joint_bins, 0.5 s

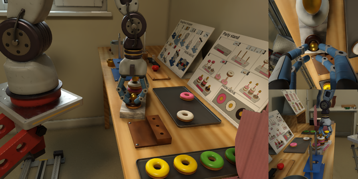R joints 50 19 143 1 18 5, 503 -254 72, 1 0 -100, 56 -83 0, 25, tips 19 -19 147, 18 22 147, -18 14 145, -18 -18 146. Torso joints 398. Base. Camera -20 -662 402, 72 56 -41, 62 -79 2

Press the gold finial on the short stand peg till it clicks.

128 124 127 128 133 128 50 128 129 128 128 125 128 128 131 129 128 127 129 128 128 128 128
